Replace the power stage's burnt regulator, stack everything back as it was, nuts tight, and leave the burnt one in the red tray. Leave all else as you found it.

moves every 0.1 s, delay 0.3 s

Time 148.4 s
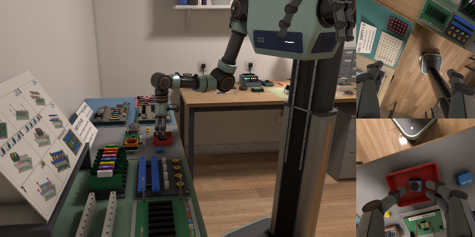C520 R481624553500600500485500401042t500470645i512529647m488529647e550573591 L566510407500600500452500588126t500575645i512426647m488426647e639429431

R501500458500548500500
R501500456500551500500
R501501458500550500500
R500503465500544500500
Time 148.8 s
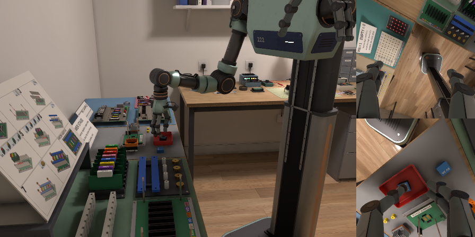C520 R480619542500600500447500415046t500468645i512530647m488531647e549573582 L566510407500600500452500588126t500575645i512426647m488426647e639429431

R500507479500533500500
R500508491500523500500
R501506499500512501500
R501502501499504501500
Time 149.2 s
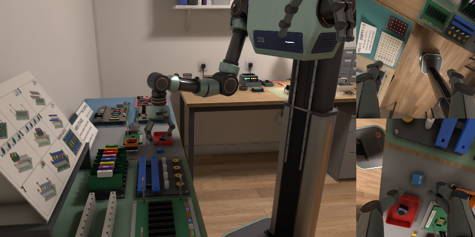C520 R479621526501600500406501466046t500468645i512530647m488531647e549572565 L566510406500600500452500588126t500575645i512426647m488426647e639429431

R501500501
hold
R500499501500500500500t500504500i500496500m500495499
R500502501t500505500i500495500m500494499
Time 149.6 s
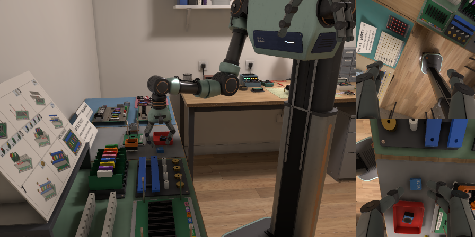C520 R480623525500600500402500481046t500468645i512530647m488531647e549572563 L566510407500600500452500588126t500575645i512426647m488426647e639429431

R500506502t500505500m500494500
R501511502t500505500i500495500m500495500
R501513502t500505500i500495500m500495500
R501512501500501500500t500505500i500495500m500495500
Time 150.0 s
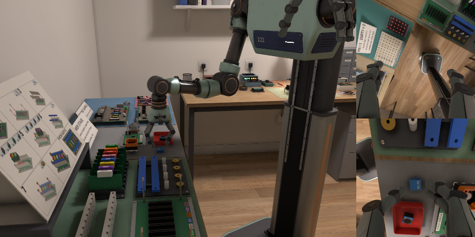C520 R479624524500600500402500481038t500471645i512527646m488527646e549572563 L566510407500600500452500588126t500575645i512426647m488426647e639429431

R500508501t500505500i500495500m500495500
R500503501500500500500t500505500i500495500m500495500
Rt500499500i500495500m500499500
R501500501t500503499i500499499m500498499
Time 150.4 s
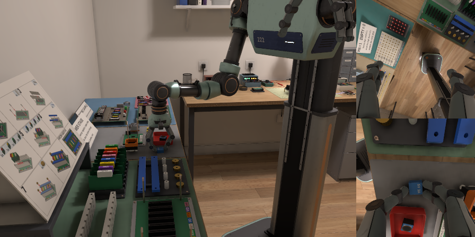C520 R480629525500600500402500482027t500477645i512522646m488521647e549572563 L566510407500600500452500588126t500575645i512426647m488426647e639429431

Rt500506498i500497499m500496499
Rt500510497i500495498m500494498
Ri500494498
Ri500493498m500493498
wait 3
R500500501
hold
hold
R500492501
R500482501
R500467501500501500500
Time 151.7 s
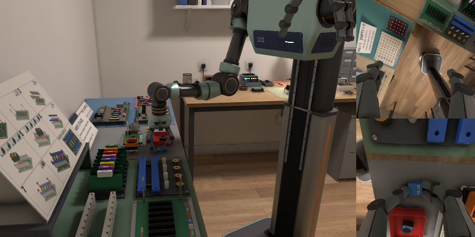C520 R480629525500600500402500481024t500479645i512520646m488520646e549572563 L566510407500600500452500588126t500575645i512426647m488426647e639429431

R500455501500502500500
R496447504
R490449509500502500500
R478463520
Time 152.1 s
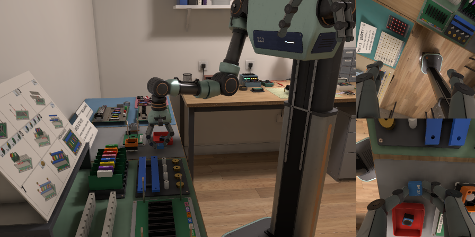C520 R479623525500600500402500482024t500479645i512520646m488520646e549572563 L566510407500600500452500588126t500575645i512426647m488426647e639429431

R466477529500502499500
R459491536500502499500
R457496537500502500500
R457499537500502500500
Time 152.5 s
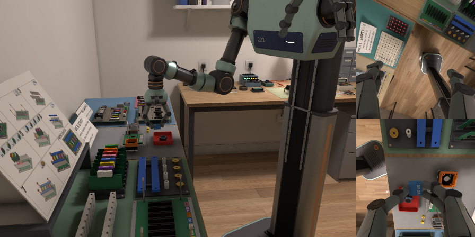C520 R475603528500600500401500484024t500479645i512520646m488520646e542570565 L567510406500600500452500588126t500575645i512426647m488426647e639429431

R459499534
R468504527500501501500
R479512519500501501500
R490525510
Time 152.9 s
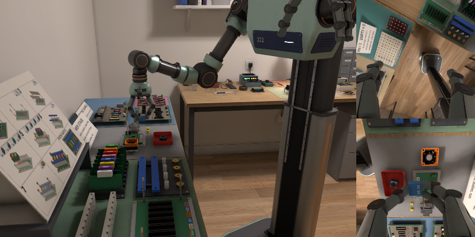C520 R458601544501600500401501487024t500479645i512520646m488520646e526563578 L566510407500600500452500588126t500575645i512426647m488426647e639429431

R497536504
R501541500
R502536500
R502528500
